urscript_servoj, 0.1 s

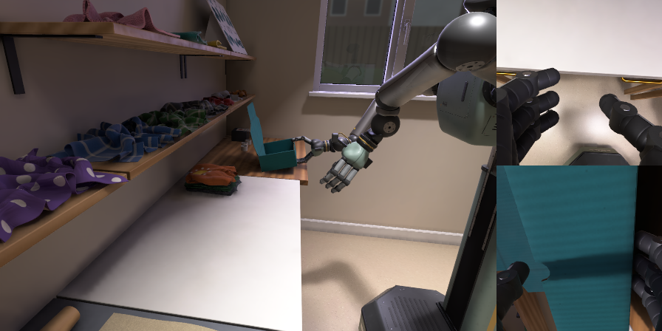R joints 62 67 -122 89 50 -18 -94, 643 -439 849, 98 7 -19, -20 4 -98, 96, tips 0 -58 145, 23 56 147, 0 56 147, -23 57 147. L joints 111 42 -125 131 -61 -37 -96, 525 191 931, 59 0 -81, 1 -100 1, 38, tips 0 29 145, 23 -26 147, 0 -27 147, -23 -27 147. Torso joints 723. Base. Camera 633 1087 1268, 16 -93 -32, -98 -18 2
servoj([1.0784, 1.1628, -2.1266, 1.5541, 0.8674, -0.3135, -1.6390]) # right
rq_move(60) # right
set_thumb([0.000, -0.058, 0.145]) # right
set_index([0.023, 0.056, 0.147]) # right
set_middle([0.000, 0.056, 0.147]) # right
set_ring([-0.023, 0.057, 0.147]) # right
servoj([1.9322, 0.7277, -2.1766, 2.2950, -1.0568, -0.6538, -1.6802]) # left
rq_move(179) # left
set_thumb([0.000, 0.029, 0.145]) # left
set_index([0.023, -0.026, 0.147]) # left
set_middle([0.000, -0.027, 0.147]) # left
set_ring([-0.023, -0.027, 0.147]) # left
set_torso([0.723])
set_base([0.000, 0.000, 0.0000])

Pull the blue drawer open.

servoj([1.0721, 1.1759, -2.1292, 1.5731, 0.8796, -0.3116, -1.6518]) # right
rq_move(58) # right
set_index([0.023, 0.057, 0.147]) # right
set_middle([0.000, 0.057, 0.147]) # right
set_ring([-0.023, 0.056, 0.147]) # right
set_thumb([0.000, 0.028, 0.145]) # left
set_middle([0.000, -0.027, 0.146]) # left
set_ring([-0.023, -0.026, 0.147]) # left
